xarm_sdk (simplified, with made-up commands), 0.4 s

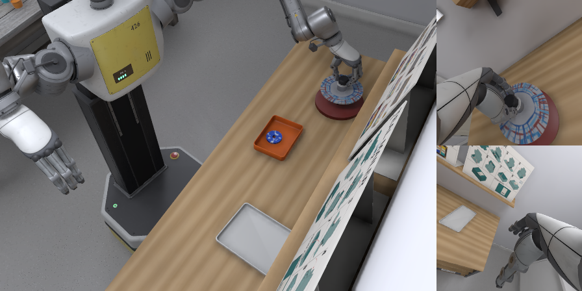R 442 -408 496, 0 0 -100, 100 0 0, 104, tips 9 -10 133, 25 112 135, 7 113 135, -11 113 131. L 575 541 121, 0 1 -100, -97 -26 0, 26, tips 15 -31 134, 25 -73 135, 6 -73 135, -11 -67 131. Base. Camera 1070 -522 1187, -46 41 -78, 73 68 -7
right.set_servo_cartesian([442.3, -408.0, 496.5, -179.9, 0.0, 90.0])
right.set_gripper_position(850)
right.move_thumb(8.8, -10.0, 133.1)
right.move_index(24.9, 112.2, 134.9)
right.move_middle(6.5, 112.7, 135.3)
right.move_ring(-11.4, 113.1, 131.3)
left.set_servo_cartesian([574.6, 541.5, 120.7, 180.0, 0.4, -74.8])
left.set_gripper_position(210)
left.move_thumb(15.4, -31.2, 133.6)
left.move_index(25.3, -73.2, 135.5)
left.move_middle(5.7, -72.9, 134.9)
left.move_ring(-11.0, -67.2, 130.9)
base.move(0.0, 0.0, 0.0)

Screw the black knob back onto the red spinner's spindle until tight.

right.set_servo_cartesian([443.5, -408.8, 495.8, -179.8, -0.1, 90.0])
left.set_servo_cartesian([574.9, 543.2, 120.6, 179.8, -0.4, -109.8])
left.set_gripper_position(88)
left.move_thumb(17.4, -56.9, 124.8)
left.move_index(22.7, -55.1, 130.5)
left.move_middle(6.7, -63.9, 132.0)
left.move_ring(-11.1, -67.1, 130.9)
